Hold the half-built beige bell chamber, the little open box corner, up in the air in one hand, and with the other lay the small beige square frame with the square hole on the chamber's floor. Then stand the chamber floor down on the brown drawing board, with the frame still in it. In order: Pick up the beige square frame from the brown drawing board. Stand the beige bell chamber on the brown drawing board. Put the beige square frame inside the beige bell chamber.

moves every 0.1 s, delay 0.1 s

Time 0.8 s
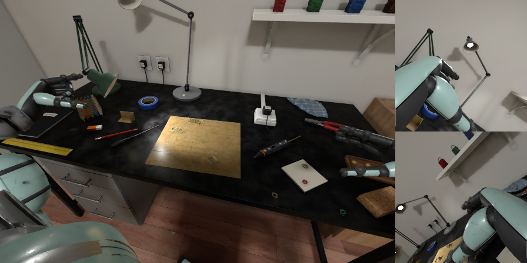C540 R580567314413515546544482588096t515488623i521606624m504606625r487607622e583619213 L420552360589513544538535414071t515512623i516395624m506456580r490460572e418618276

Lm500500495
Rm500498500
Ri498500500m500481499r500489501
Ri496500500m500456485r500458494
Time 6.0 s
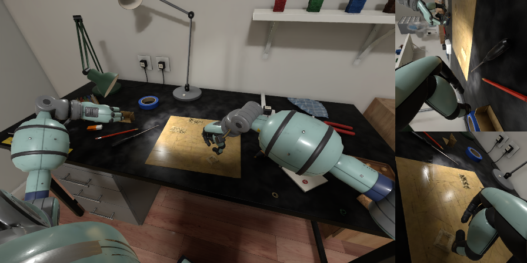C540 R513610356500600500444500583007t517531607i518563608m506543574r490540566e583563275 L421600395519558579403501522012t515472624i515435625m506457575r490459566e402603292

R499505498 L502504507
hold
hold
L499499499
hold
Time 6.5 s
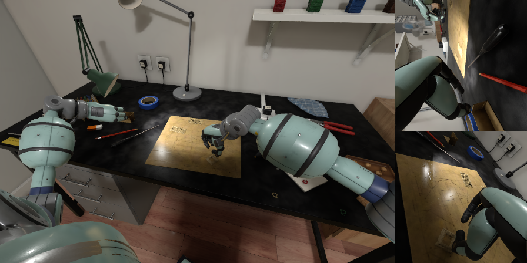C540 R513612356500600500444500583007t517531607i518563608m506543574r490540566e582564275 L421601398518558580402500522012t515472624i515435625m506457575r490459566e403602294

hold
hold
R500498497 L500498498
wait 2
R499499498
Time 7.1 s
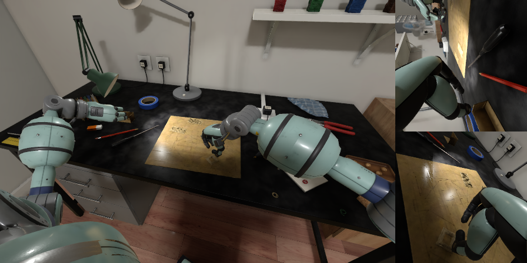C540 R513612355500600500444500583007t517531607i518563608m506543574r490540566e583564275 L421601398518558580402500522012t515472624i515435625m506457575r490459566e403602294

hold
R499500498 L500500500
R498503497 L501503503500501500500
R496506496500499500500 L503508507
R495509496 L505514514500501500500
R496510497 L506518519
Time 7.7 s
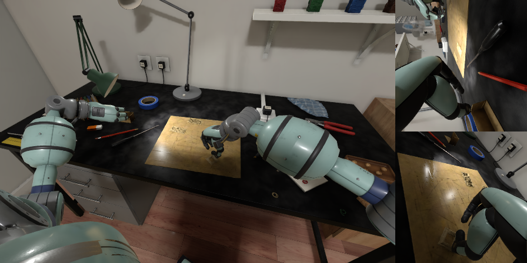C540 R512613355499600500443500582007t517531607i518563608m506543574r490540566e583565275 L422603400518558580403500523012t515472624i515435625m506457575r490459566e403602296

R498509497 L505516517
R499506498 L503512513
R500504498 L502508509
L502505506
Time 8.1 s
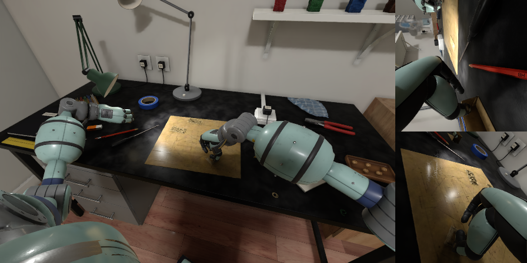C540 R511617354500600500443500582007t517531607i518563608m506543574r490540566e582567274 L424610407519558579403500523012t515472624i515435625m506457575r490459566e406600300

R500501498
L500500500
hold
hold
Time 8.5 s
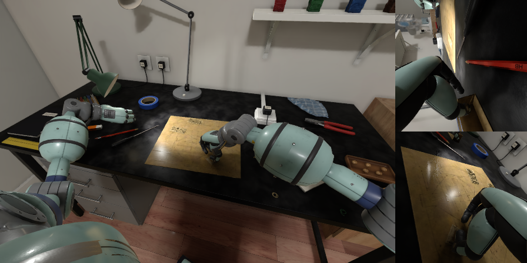C540 R511618354500600500443500582007t517531607i518563608m506543574r490540566e582568274 L425611409519558579403500523012t515472624i515435625m506457575r490459566e407600302

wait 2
R499501499
R499502498
R499502498
hold
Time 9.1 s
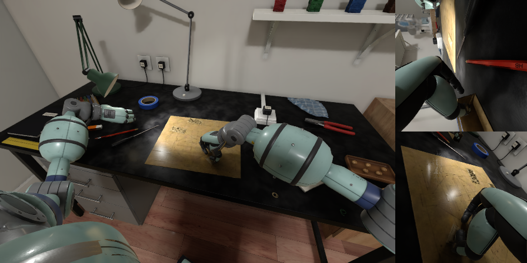C540 R511619354500600500443500582007t517531607i518563608m506543574r490540566e582568274 L425611409519558580403500523012t515472624i515435625m506457575r490459566e407600302

R500500498
R500501498
hold
R499501499
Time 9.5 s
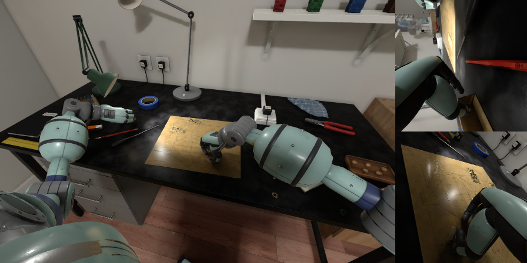C540 R511619354500600500443500582007t517531607i518563608m506543574r490540566e582568274 L425611409519558580403500523012t515472624i515435625m506457575r490459566e407600302

hold
R499500498
hold
R500500498
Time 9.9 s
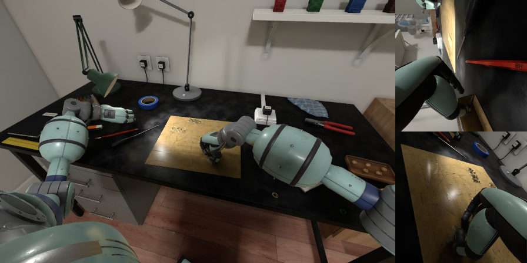C540 R511620354500600500443500582007t517531606i518563608m506543574r490540566e581568274 L425611409519558580403500523012t515472624i515435625m506457575r490459566e407600302

hold
hold
hold
R500501498
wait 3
Rt500501500i500498500
Rt500505500i501495500
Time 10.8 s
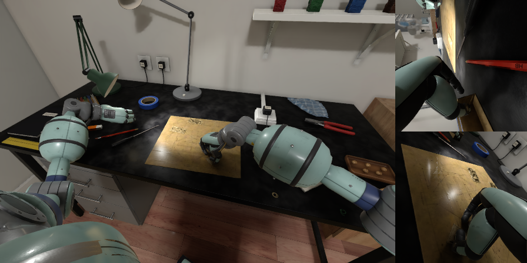C540 R511620354500600500443500582007t518531606i518563607m506543574r490540566e582568274 L425611409519558580403500523012t515472624i515435625m506457575r490459566e407600302

hold
R499500499t500499500i500495500
Ri500496500
Ri500496501
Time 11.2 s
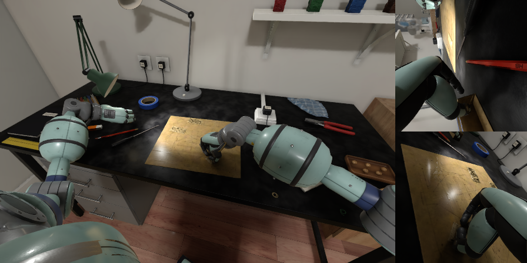C540 R511620354500600500443500582001t517534606i518557607m506543574r490540566e582568274 L425611409519558580403500523012t515472624i515435625m506457575r490459566e407600302

Ri500496501
Ri500495500
Rt500502500i500499499
Rt501505499i501497498m500500497r500500497
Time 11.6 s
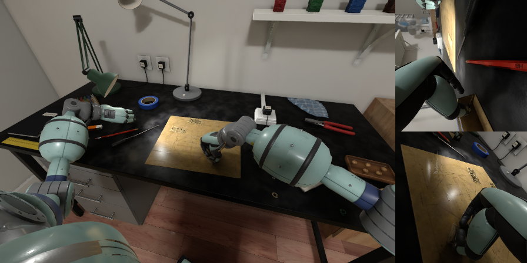C540 R511620354499600500443500582001t517532606i519553608m506543574r490540566e581568274 L425611409519558580403500523012t515472624i515435625m506457575r490459566e407600302

hold
Rm500500497r500500497
Rt500503498m500500497r500500497
Rm500500497r500500497
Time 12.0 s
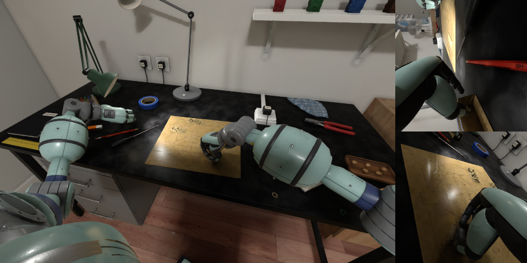C540 R511620354499600500443500582000t518534606i519554608m506543571r490540563e581568274 L425611409519558580403500523012t515472624i515435625m506457575r490459566e407600302

Rm500500497r500500497
R499500498
Rm500500497r500501498
hold
hold
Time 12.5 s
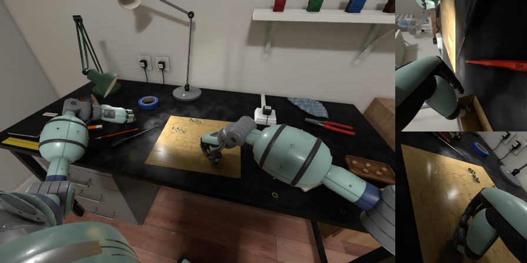C540 R511620354499600500443500582000t518534606i519554608m506543567r490540559e582568274 L425611409519558580403500523012t515472624i515435625m506457575r490459566e407600302

Rm500501498r500501499
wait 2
R499499498 Lt500497500i500502500
R499497498 Lt500494500i500505500
R500495498 Lt500494500
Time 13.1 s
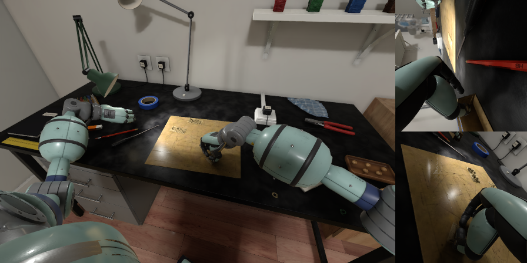C540 R511620354499600500443500582000t518534606i519554608m506544564r490542558e582568274 L425611409519558580403500523011t515472625i515435625m506457575r490459566e407600302

R500492499 Lt500495500i500505500
R500490499 Lt500495500i501505500
R499490498 Lt500495500i501505500
R499490498 Lt500495500i501505500
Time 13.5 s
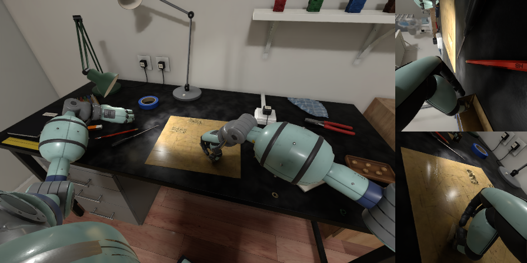C540 R511617354500600500443500582000t518534606i519554608m506544564r490542558e582567275 L425611409519558580403500523001t515465625i516441626m506457575r490459566e407600302

R499490499 Lt499495500i500505500
R499490499 Lt499495500i500505500
R499491498 Lt500496498i500505498m500500499r500500499
R500492498 Lt502491496i502510496m500500497r500500497
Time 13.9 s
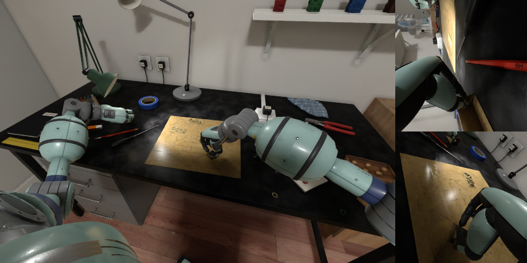C540 R511613354499600500443500582000t518534606i519554608m506544564r490542558e582565275 L425611409519558580403500523000t515460625i516445626m506457575r490459566e407600302

R500494498 Lt502486494i503514494
Lm500500497r500500497
Lm500500497r500500497
R499499499 Lm500500497r500500497
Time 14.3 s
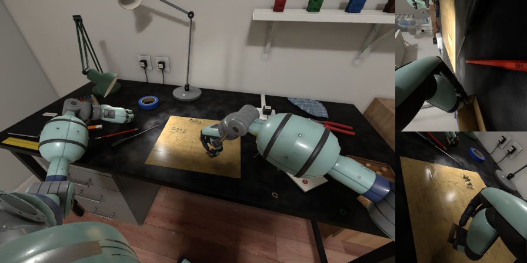C540 R511611354500600500443500582000t518534606i519554608m506544564r490542558e583564275 L425611409519558580403500523000t515459624i518447625m506457572r490459563e407600302

Lm500500497r500500497
L500499498
R499498499 L500496494t502487495m500500497r500499497
R499496499 L501492489
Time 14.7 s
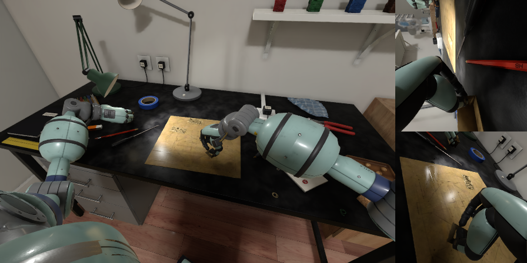C540 R511611354500600500443500582000t518534606i519554608m506544564r490542558e583564275 L425611409519558580403500523000t515459624i518447625m506457568r490459560e407600302

R498494500 L504486481500501499500m501500497r500499498
R497492501501501500500e495493504 L508482474500503499500
R495489503501502500500e494489505 L517482469500505500500m500499498r500499498
R495487504501503501500e493486507 L526484467499507499500
